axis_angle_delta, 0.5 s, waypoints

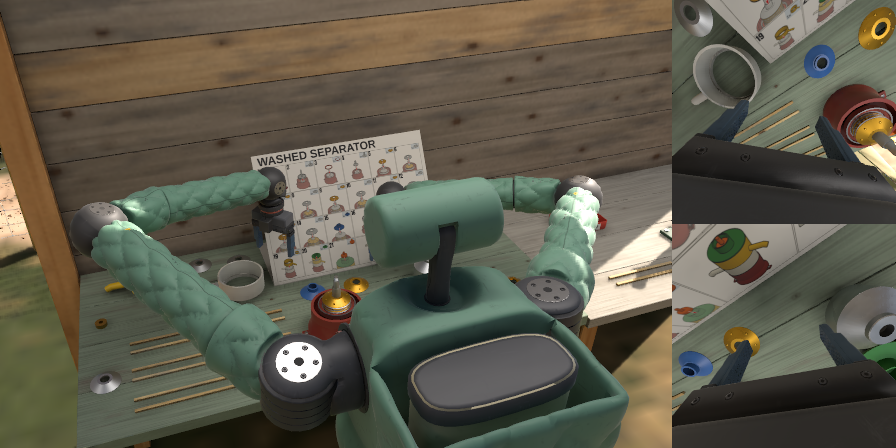R 772 -223 86, 1 1 -100, -30 -95 -1, 94. L 789 122 188, 0 0 -100, -73 -68 0, 94. Base. Camera -657 407 1199, 80 -26 -54, -32 -95 -2

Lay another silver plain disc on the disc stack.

right position: 0.0 0.0 0.0
left position: 16.1 7.6 -7.0; rotation: 0.00 0.00 -1.00 19.4
base: 0.0 0.0 0.0
